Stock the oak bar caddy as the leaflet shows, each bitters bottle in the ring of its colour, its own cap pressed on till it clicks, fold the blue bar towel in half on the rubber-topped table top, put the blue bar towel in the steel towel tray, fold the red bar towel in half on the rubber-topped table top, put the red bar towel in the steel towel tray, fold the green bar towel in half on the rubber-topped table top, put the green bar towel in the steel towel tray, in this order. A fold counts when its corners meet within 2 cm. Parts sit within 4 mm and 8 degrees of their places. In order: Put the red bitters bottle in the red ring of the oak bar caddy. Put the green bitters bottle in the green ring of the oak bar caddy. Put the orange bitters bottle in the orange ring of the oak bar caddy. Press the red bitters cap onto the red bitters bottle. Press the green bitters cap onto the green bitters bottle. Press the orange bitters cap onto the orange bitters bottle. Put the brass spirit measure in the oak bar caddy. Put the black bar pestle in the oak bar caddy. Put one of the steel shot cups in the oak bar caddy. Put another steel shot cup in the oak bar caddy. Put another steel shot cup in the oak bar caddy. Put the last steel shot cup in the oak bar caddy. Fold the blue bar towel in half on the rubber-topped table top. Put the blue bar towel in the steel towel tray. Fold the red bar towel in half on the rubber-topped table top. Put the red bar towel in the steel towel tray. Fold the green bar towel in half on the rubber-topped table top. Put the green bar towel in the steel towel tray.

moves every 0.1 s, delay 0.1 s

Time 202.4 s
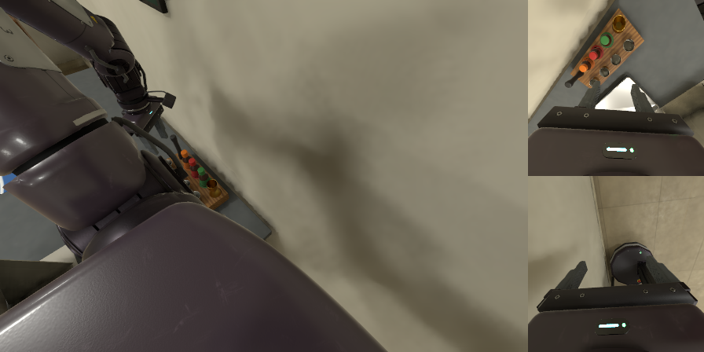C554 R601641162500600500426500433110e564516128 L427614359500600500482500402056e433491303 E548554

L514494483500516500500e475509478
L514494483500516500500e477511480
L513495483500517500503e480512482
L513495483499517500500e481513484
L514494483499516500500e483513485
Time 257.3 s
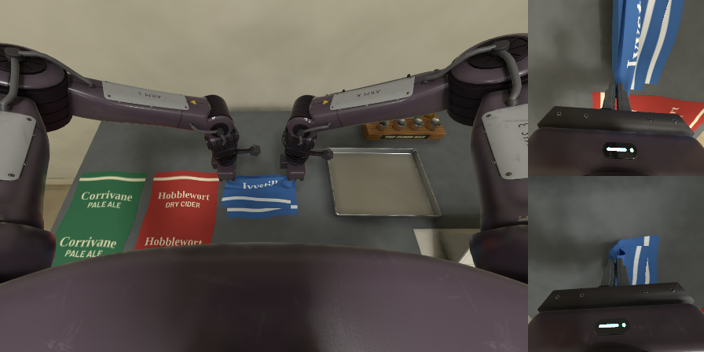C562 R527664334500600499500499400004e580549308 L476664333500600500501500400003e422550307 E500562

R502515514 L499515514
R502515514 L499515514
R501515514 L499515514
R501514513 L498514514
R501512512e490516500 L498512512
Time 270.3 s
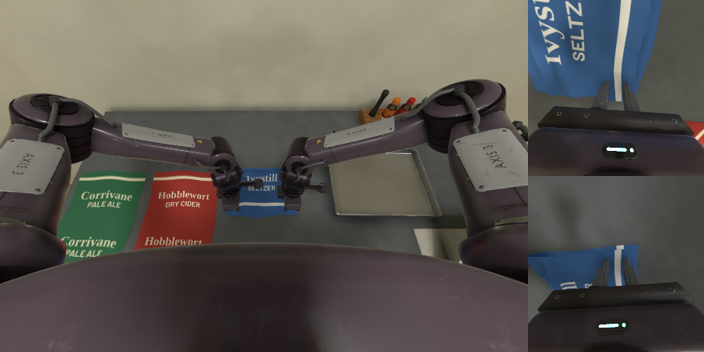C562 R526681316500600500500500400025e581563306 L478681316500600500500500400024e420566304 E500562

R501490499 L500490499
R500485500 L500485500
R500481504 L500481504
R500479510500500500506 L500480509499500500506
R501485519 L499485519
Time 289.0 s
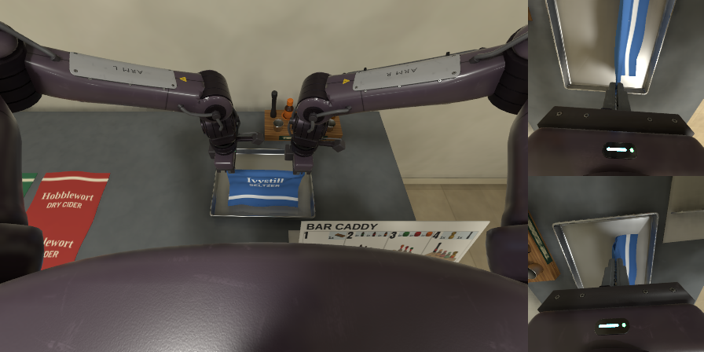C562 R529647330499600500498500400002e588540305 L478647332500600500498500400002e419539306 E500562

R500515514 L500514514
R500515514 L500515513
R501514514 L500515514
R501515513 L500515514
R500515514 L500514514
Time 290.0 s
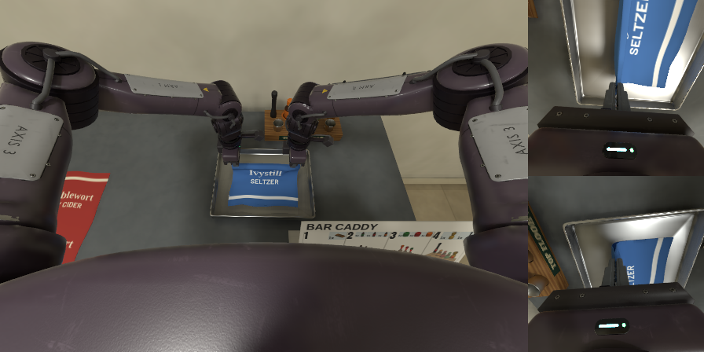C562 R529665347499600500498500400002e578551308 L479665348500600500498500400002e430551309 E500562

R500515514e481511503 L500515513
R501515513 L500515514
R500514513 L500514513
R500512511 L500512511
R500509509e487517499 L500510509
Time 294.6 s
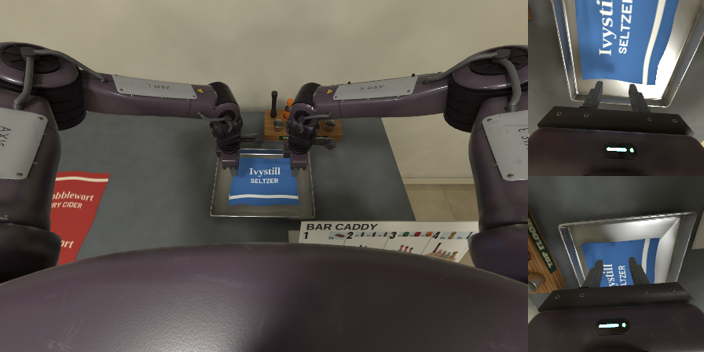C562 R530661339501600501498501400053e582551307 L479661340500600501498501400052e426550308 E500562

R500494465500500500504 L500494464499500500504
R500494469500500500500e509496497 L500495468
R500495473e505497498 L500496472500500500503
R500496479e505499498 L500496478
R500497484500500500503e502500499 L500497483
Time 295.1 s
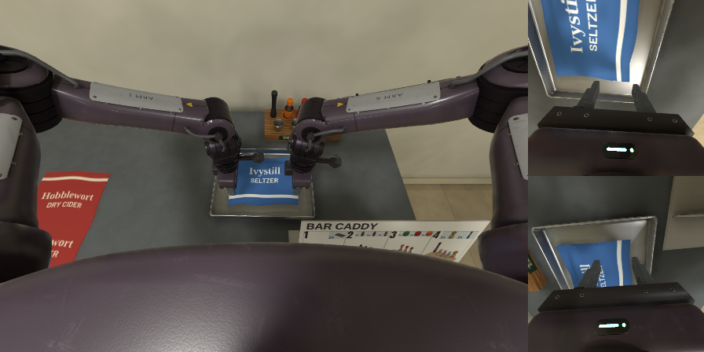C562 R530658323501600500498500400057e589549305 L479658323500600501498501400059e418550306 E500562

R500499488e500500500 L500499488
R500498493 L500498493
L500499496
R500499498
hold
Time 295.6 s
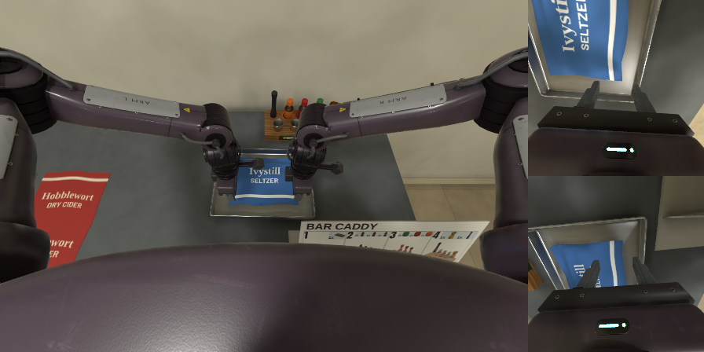C562 R530657319501600500498500400060e590548304 L479657319500600500498500400059e417549305 E500562

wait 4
R499500499
hold
hold
hold
B500501500
B500505500
B500511500
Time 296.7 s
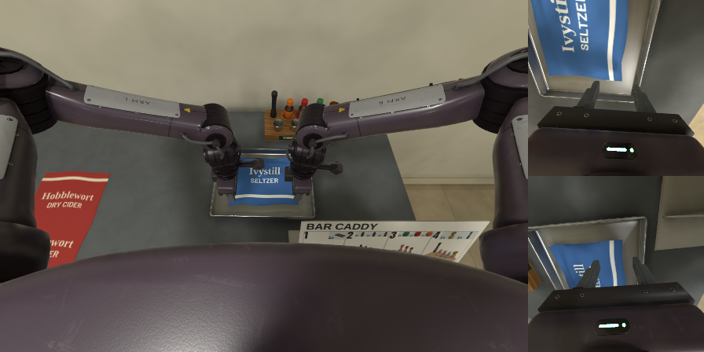C562 R529657319501600500498500400060e590549304 L479657319500600500498500400059e417549305 E500562

B500516500
B500521500
L498500499 B499527500
B499532499
B500536499
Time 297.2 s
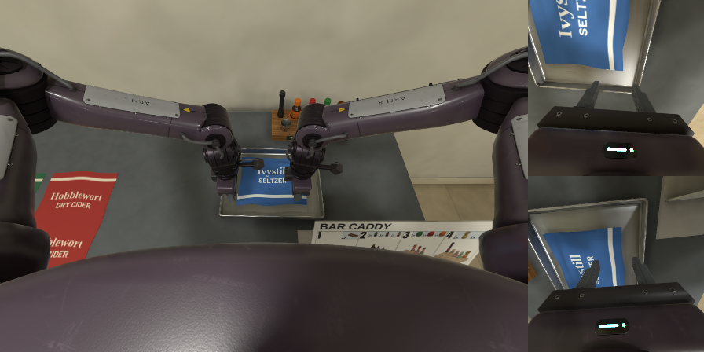C562 R529657319500600500498500400060e589549304 L478657319500600500498500400059e416549305 E500562

B500540499
B499544499
B499548500
B499552500
B499556499
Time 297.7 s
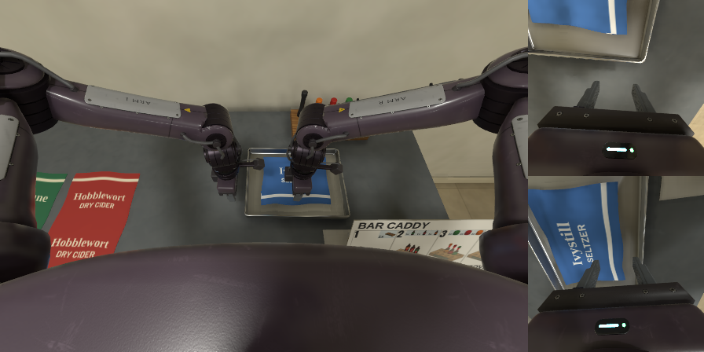C562 R529657319500600500498500400060e589549304 L479657319500600500498500400059e417549305 E500562

B499559499
B499561499
B499563499
B500565499
B500566499
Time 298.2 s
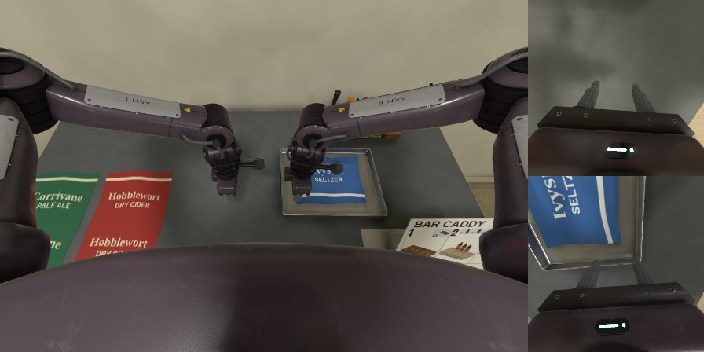C562 R529657319501600500498500400060e590549304 L479657319500600500498500400059e417549305 E500562

B499567499
B499567499
B499567499
B499566499
B499565499
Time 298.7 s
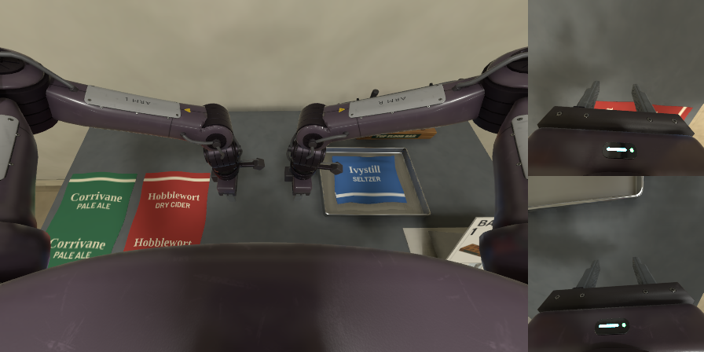C562 R530657319501600500498500400060e590549304 L479657319500600500498500400059e417549305 E500562

B499564499
B499563499
B499560499
B499557499
L501499499 B499555500
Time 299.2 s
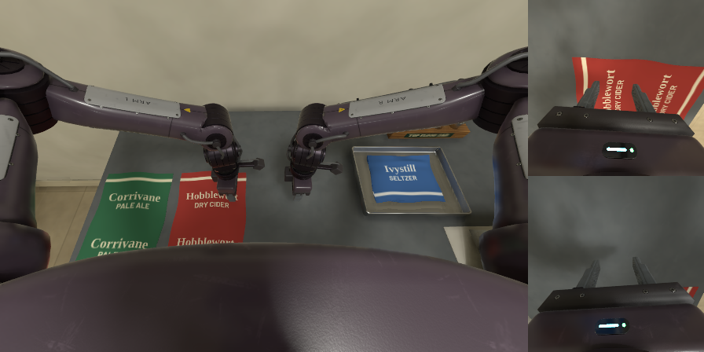C562 R530657319501600500498500400060e591549304 L479657319500600500498500400059e418549305 E500562

B499552500
B500548499
B500543499
B499539499
B499534499
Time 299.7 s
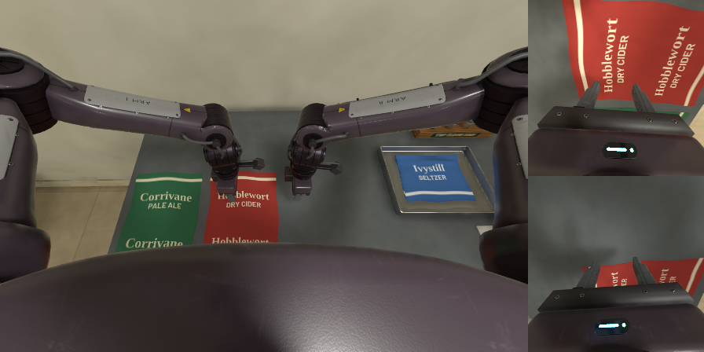C562 R530657319501600500498500400060e591549305 L479657319500600500498500400059e418549305 E500562

B500530500
B500525500
B500520500
B500514500
B500509500
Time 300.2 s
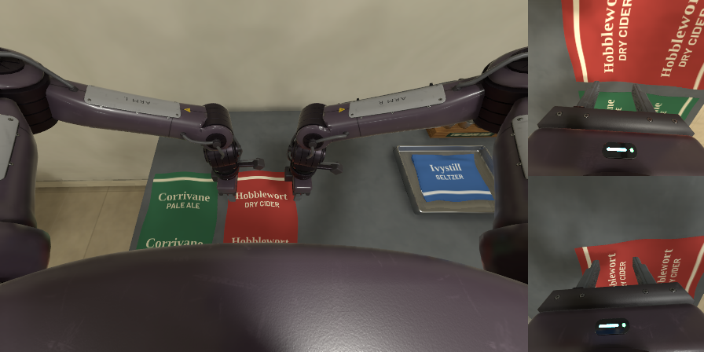C562 R530657319501600500498500400060e591549304 L479657319500600500498500400059e418549305 E500562

hold
hold
hold
hold
hold
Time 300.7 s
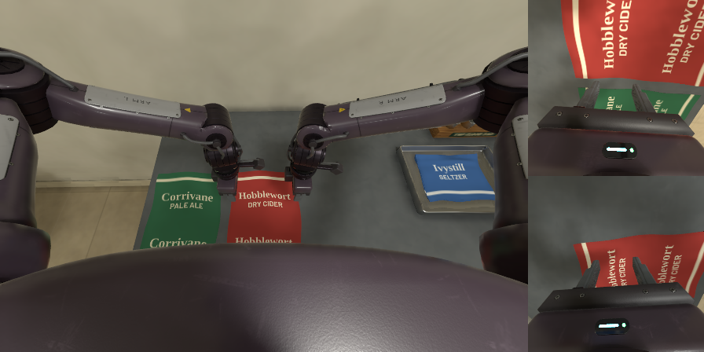C562 R530657319501600500498500400060e590549304 L479657319500600500498500400059e417549305 E500562

hold
R500500497 L499500498
R500501495 L500501496
R501503493 L501503492
R501505490 L500505489
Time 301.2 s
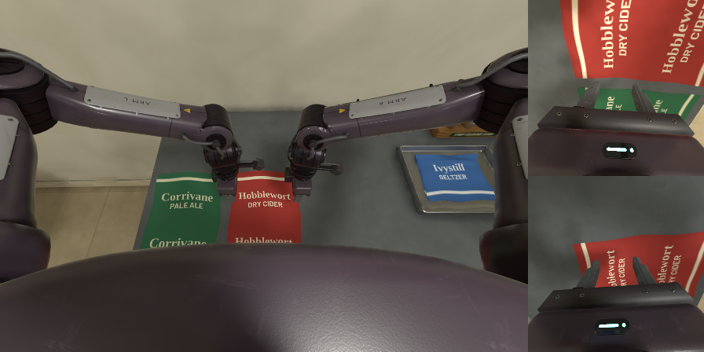C562 R530658318501600500498500400060e590549304 L479658318500600500498500400059e417549305 E500562

R501507486 L499507486
R500509483 L499509484
R500511479 L500511481500499500500
R501512477500499500500 L499513478
R502514476 L499515477
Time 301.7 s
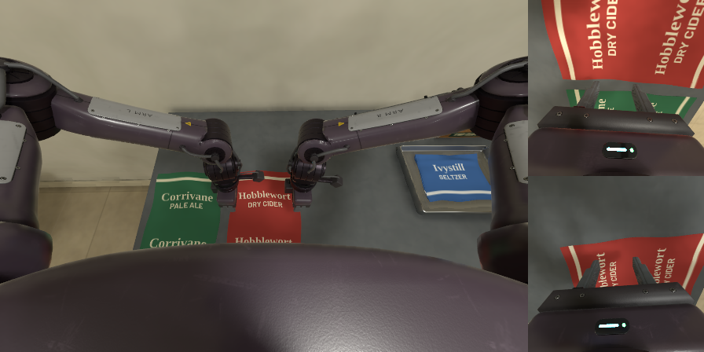C562 R530662311501600500498500400060e591552304 L479662311500600500498500400059e417553305 E500562

R501516477 L499516476
R501519479e497512500 L500519480e503512500
R501521483e496512500 L499521485500499500500e506512501
R500520490e496513500 L500520491
R500518494e497513499 L500518495
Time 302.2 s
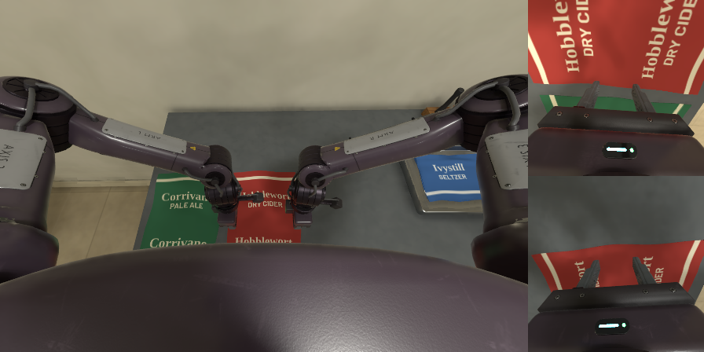C562 R530672300501600500499500400060e590559304 L478673300500600500499500400059e418560305 E500562

R500515497e496509500 L500515497
R500512498 L499511498
R500508499 L500507498
R500504499 L500504499
R500501499
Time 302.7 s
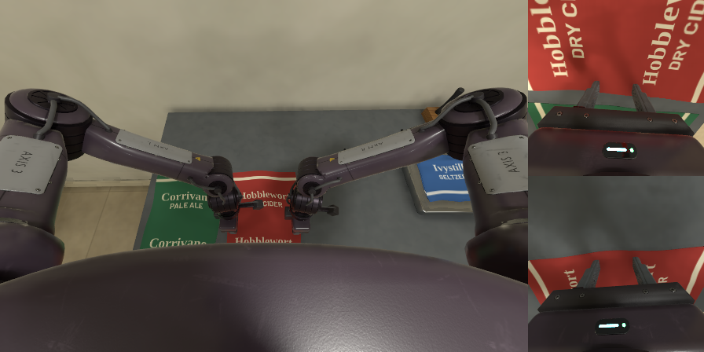C562 R530680298501600500499500400060e588564303 L478680299500600500499500400059e419565304 E500562

L500500499
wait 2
R500500500 L500500499
R500501500 L500501499
R500502499 L500502499
R500502499 L500502499
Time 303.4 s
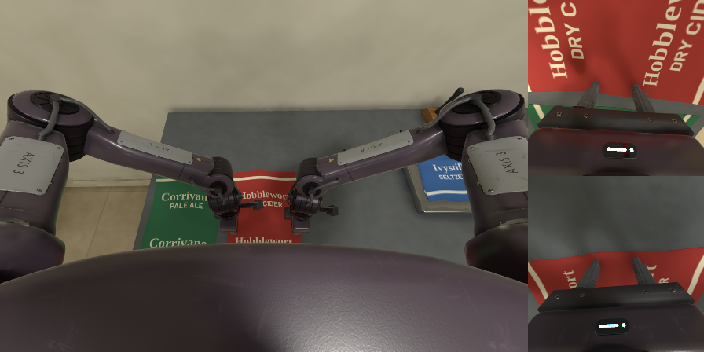C562 R530681298501600500499500400060e588565303 L478681299500600500499500400059e420565304 E500562

R500502499 L500502499
R500502498 L500503500
R500502498500500501492 L500503500500500500492
hold
hold
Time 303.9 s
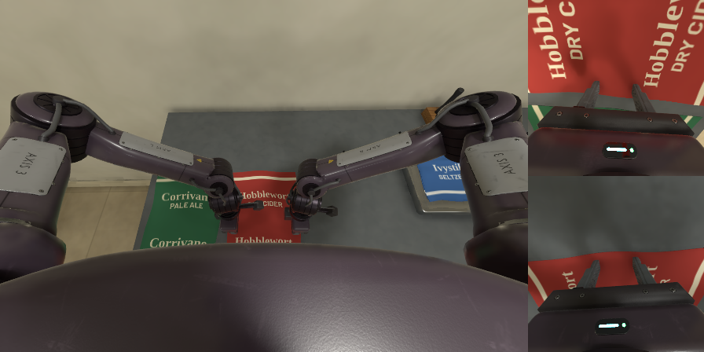C562 R530682299500600500499500400060e588565304 L478682299500600500499500400059e420566305 E500562

L500503499500500499492
R500502499500500500492 L500502499
L499502499500500500492
R500502500500500500492
L499502499500500500492
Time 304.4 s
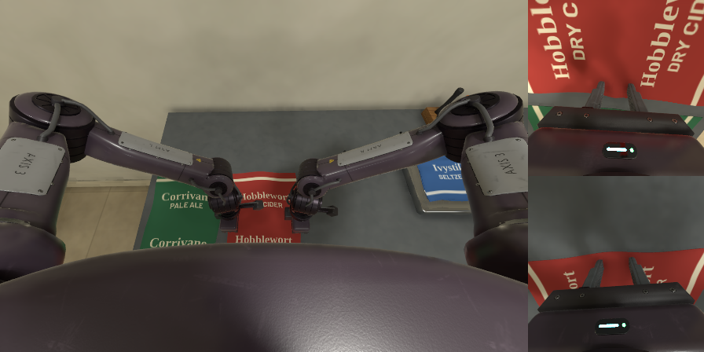C562 R530682298500600500499500400047e588565304 L478682299500600500499500400040e420566305 E500562

R500502499500500500492
R500501499 L499503499500500500492
R500501499500500500492
R500502499 L499502499500500500492
R500502499500500500492
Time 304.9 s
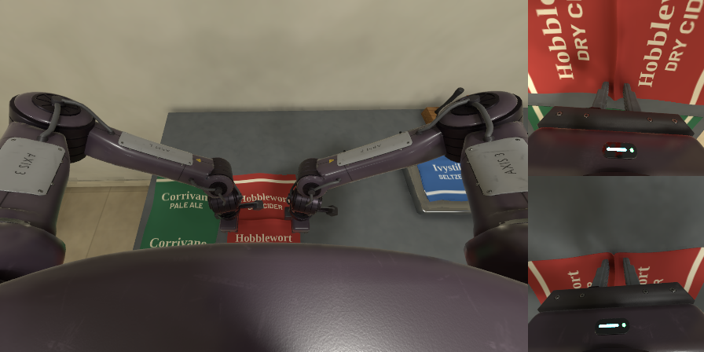C562 R530682298500600500499500400025e588565304 L478682299500600500499500400026e419566304 E500562

L499502499500500500492
R500502499500500500493 L499503499
L499503499500500500496
R500501499500500500496
L499502500500500500497
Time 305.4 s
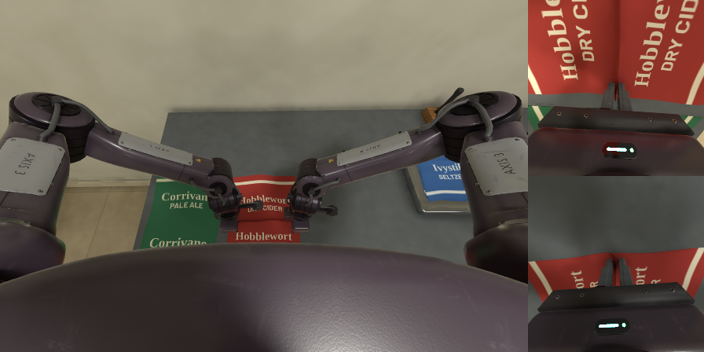C562 R530682299500600500500500400011e588565304 L478682299500600500499500400006e419566305 E500562

R500502498500500500497
hold
L499503499
L499503499500500500497
hold
L499502499
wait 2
R501501498 L499501499
R501499498 L499499499
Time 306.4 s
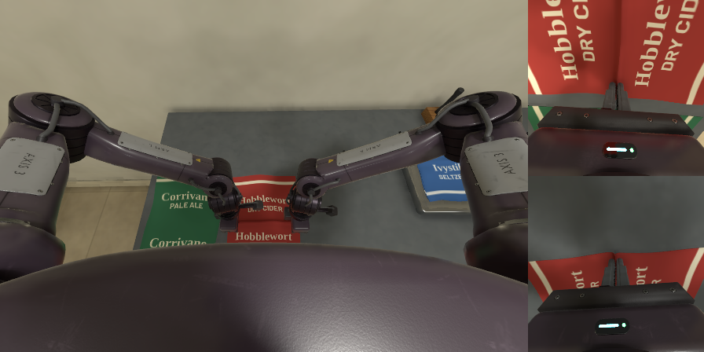C562 R530682299500600500499500400003e588565304 L478682299501600500499500400002e419566304 E500562

R500495498 L499495499
R500491498 L500491499
R500487499 L500487499
R500484499 L500484499
R500480499 L499480499
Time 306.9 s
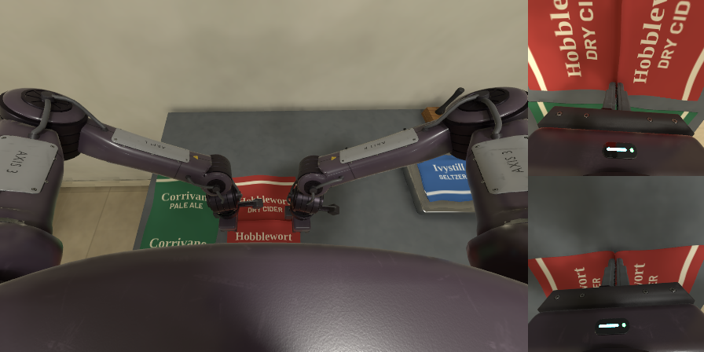C562 R530677298500600500500500400003e589563303 L478677299501600500499500400002e418564304 E500562

R501478499 L500478499500499501500
R501476500 L500476499
R500475500e504483501 L500475499e496483502
R500474499e503482501 L500474499
R500474499 L499474499
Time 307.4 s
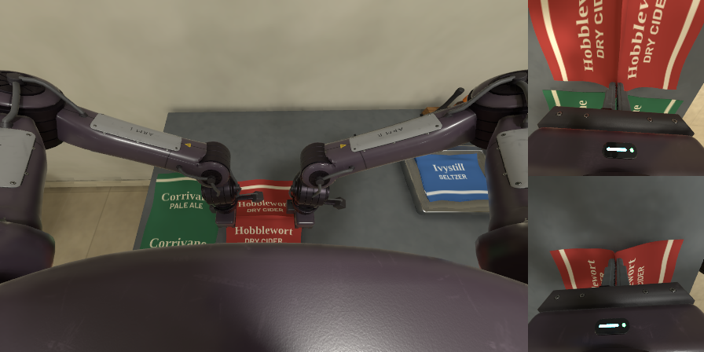C562 R530665298500600500500500400003e592556303 L478665299500600500500500400002e416557304 E500562

R500474498 L499474499
R500474499 L500474499
R500474499 L500474499
R500475499 L500474500
R500475499 L500474499
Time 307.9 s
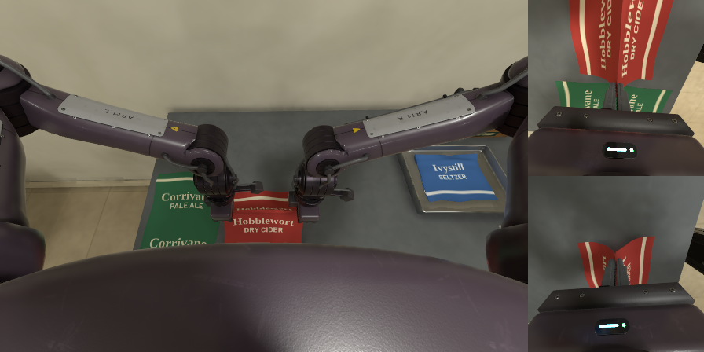C562 R530650298500600500500500400003e595548302 L478650299500600500500500400002e413549303 E500562

R500474499e505483497 L500475499e497484498
R500475499e503483497 L500476499e498483498
R500477499e503486497 L499477499
R500480499e505488497 L500479499
R500483499e503490497 L500482499e500485498
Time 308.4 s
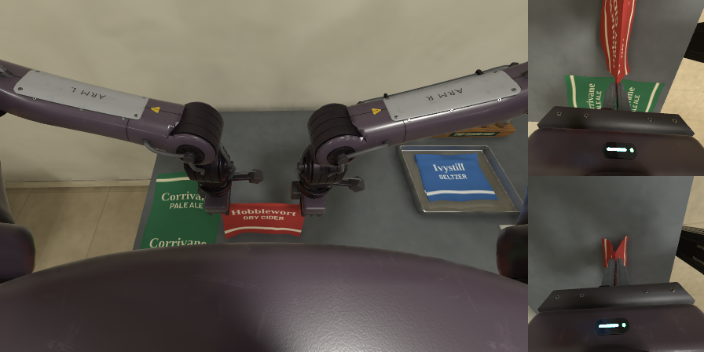C562 R530637298500600500499500400003e597539301 L478637299500600500500500400002e411540302 E500562

R500486499 L500486499e502483498
R500489499 L500490499e501485498
R500493499 L500493499
R500496499 L500495499
R500497499
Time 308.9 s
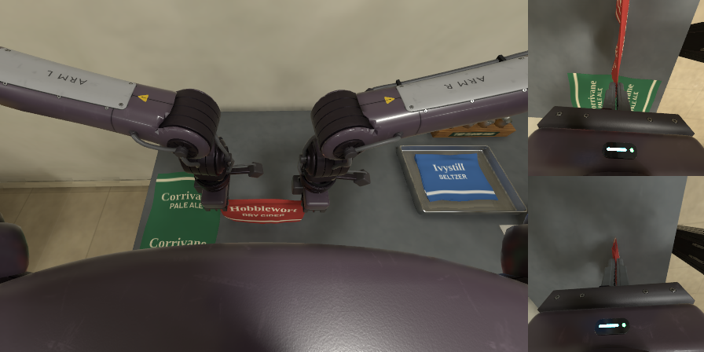C562 R530631298500600500499500400003e598535299 L478631299500600500500500400002e411532301 E500562

hold
hold
R500500499
hold
hold
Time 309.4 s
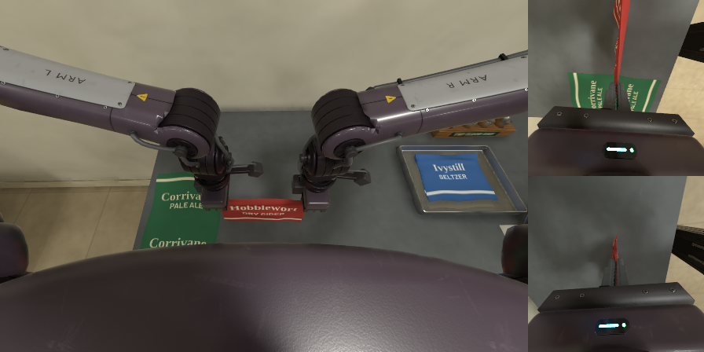C562 R530630298500600500500500400003e598535299 L478630299500600500500500400002e411532301 E500562

hold
hold
hold
hold
hold
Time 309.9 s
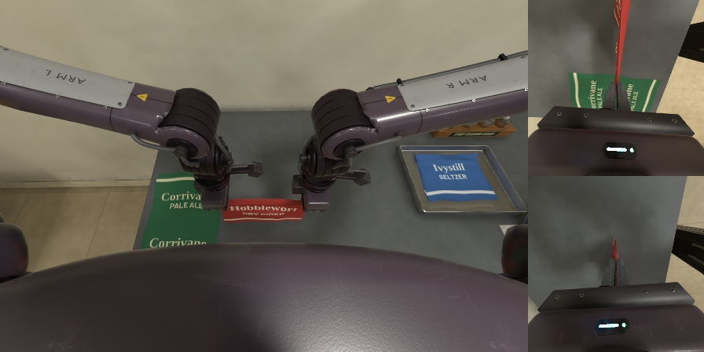C562 R530630298500600500500500400003e598535299 L478630299500600500500500400002e411532301 E500562

hold
hold
R500499500 L500499500
R500499502 L500499502
R500499504e500496500 L500498504
R500498507e498492500 L500498507
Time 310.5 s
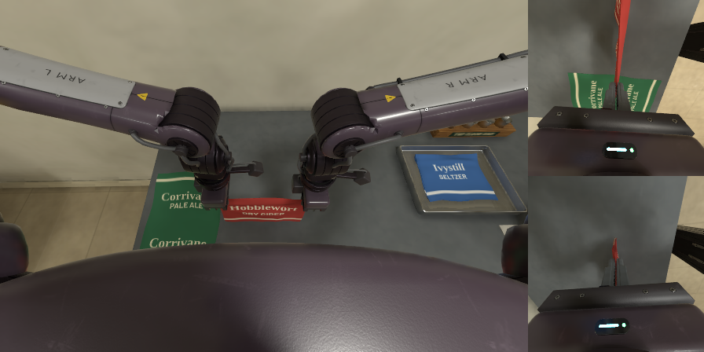C562 R530630299500600500500500400003e598535299 L478630299500600500500500400002e411532301 E500562

R500498510500501500500e499489499 L500499510
R500500512e497493500 L500500512
R500503515e499498501 L500503515
R500506517 L500506517
R500510516 L500510516
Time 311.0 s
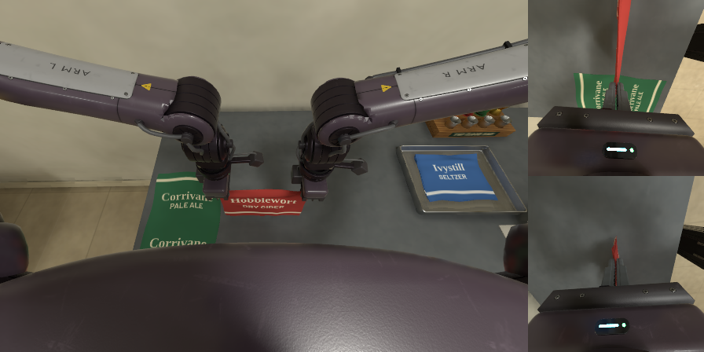C562 R530631305500600500499500400003e597532299 L478631306500600500500500400002e411532301 E500562

R500512515 L500513515
R500514515 L500514514
R500515514e499513504 L500514514501500500500
R500515514 L500515513
R501515513 L500515513
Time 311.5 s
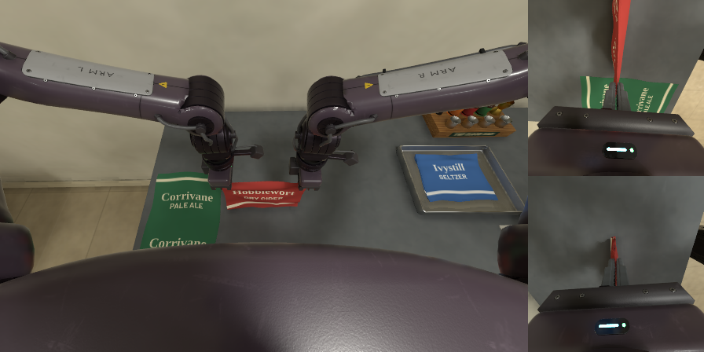C562 R530638314500600500499500400003e595536301 L478638315500600500500500400002e413536303 E500562

R500515513 L500515513
R500515513 L500515514
R500515513 L500515513
R500515513 L500515513
R500516513 L500516513e510506505
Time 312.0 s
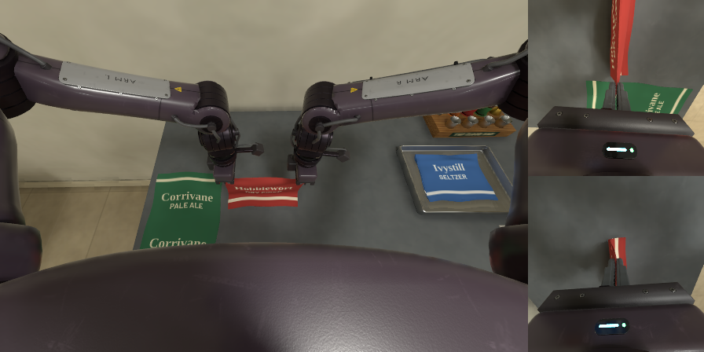C562 R530647322500600500499500400003e592542303 L478647323500600500500500400002e417541305 E500562

R500516513 L500515513e511506505
R500515513 L500515513
R500515513 L500516512
R500515513 L500516513
R500515513 L500515513
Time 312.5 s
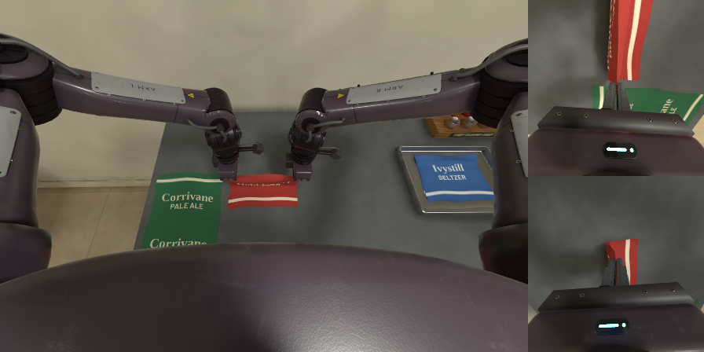C562 R530657330500600500499500400003e588547305 L478657330500600500500500400002e421547307 E500562

R501516512 L500515512
R500516513 L500515512
R500516513 L500516513
R500515513 L500515513
R500515512 L500515512
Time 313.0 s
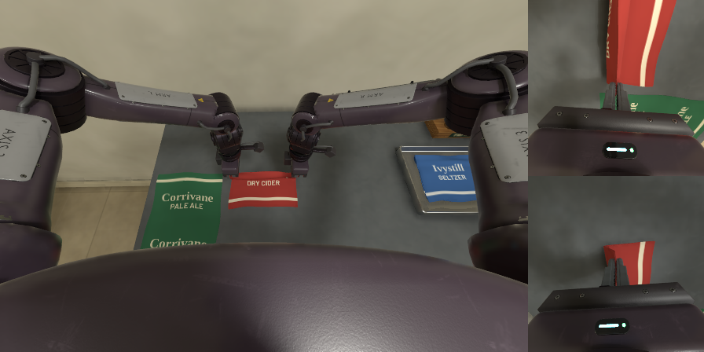C562 R531666338500600500499500400003e583553307 L478666338500600500500500400002e426552308 E500562

R500515512 L500515513
R500515512 L500515512
R500514511 L500514511
R500513510 L500513509
R500511508 L500511509
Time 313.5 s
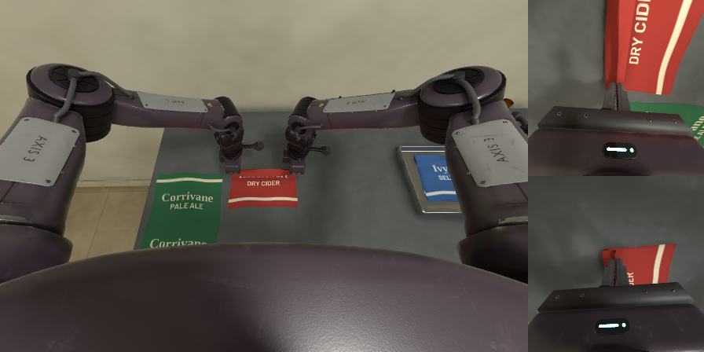C562 R531675345500600500499500400003e577559308 L478675345500600500500500400002e432559309 E500562

R500508506 L500508507
R500506505 L500506505
R500504503 L500504502
R501502501 L500502500
L500500500
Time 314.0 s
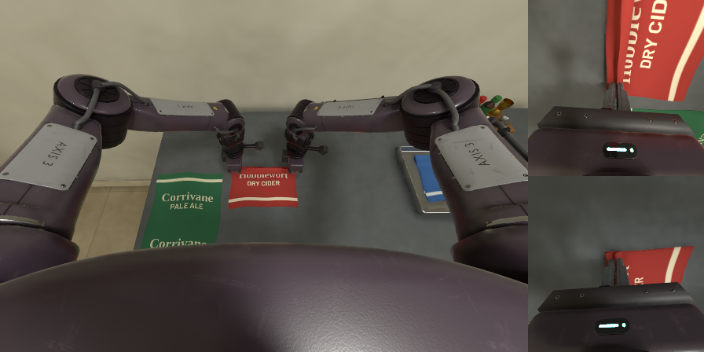C562 R530679349500600500499500400003e573563308 L479680349500600500500500400002e436563309 E500562

R500501498
hold
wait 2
R500500498 L500498500
R500500500 L500498501
R500499502 L500497503
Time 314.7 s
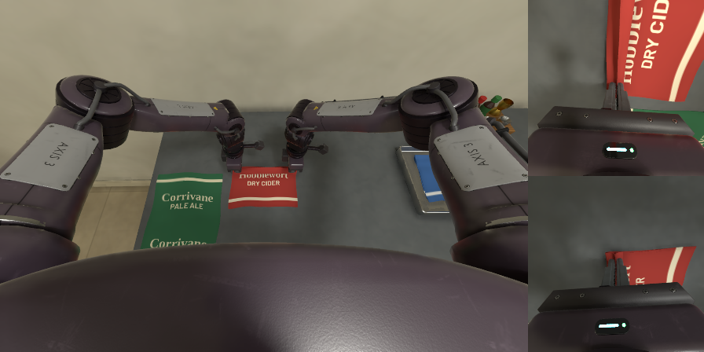C562 R531679350500600500499500400003e572563308 L479680350500600500500500400002e437563309 E500562

R500497503 L499496505
R500496506500500501500 L500495507
R500496509 L500496508
R500497511 L500497510
R501499511500499500500 L500498511500501499500
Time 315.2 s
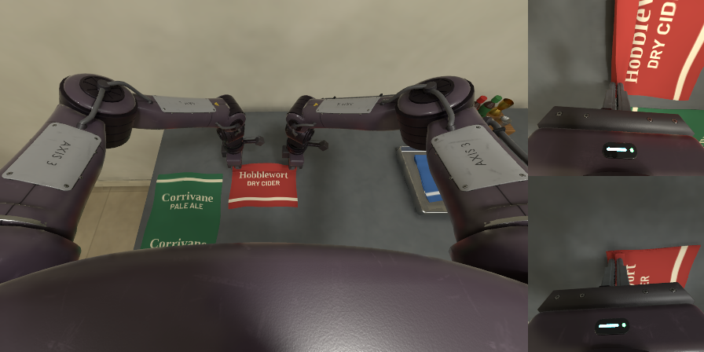C562 R530679353499600500499500400003e571563308 L479678353500600500500500400002e438563309 E500562

R500500511 L500500511
R500501510 L500502510
R500501507 L500502507
R501501505 L500501505
R500500503 L499500503
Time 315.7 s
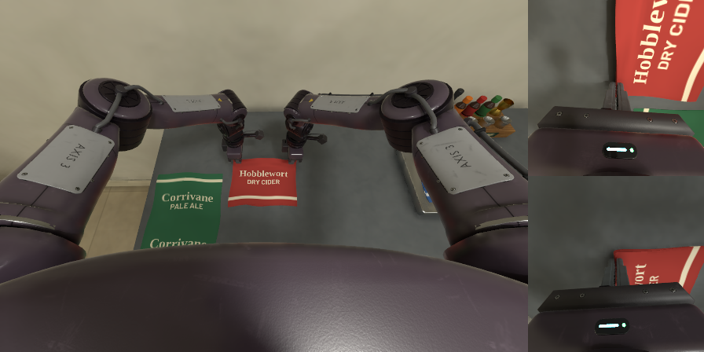C562 R531679359499600499500499400003e565565308 L479679359501600500499500400002e443565309 E500562

R500500501 L499500501
hold
hold
R500499499 L500499499
hold
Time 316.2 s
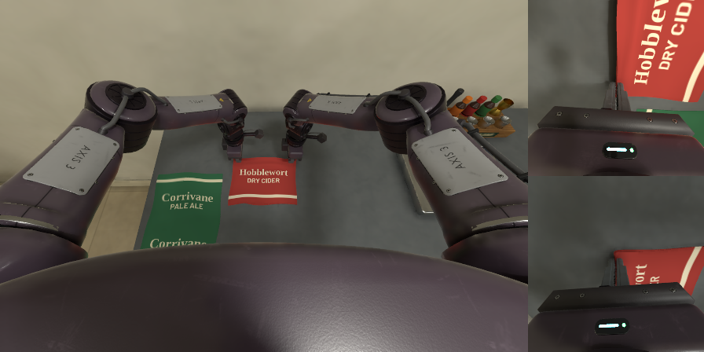C562 R531680360499600500500500400003e564566308 L479679361501600500499500400002e445565309 E500562

hold
hold
hold
R501499498
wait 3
R501499499500500500530 L499499498500500500530
hold
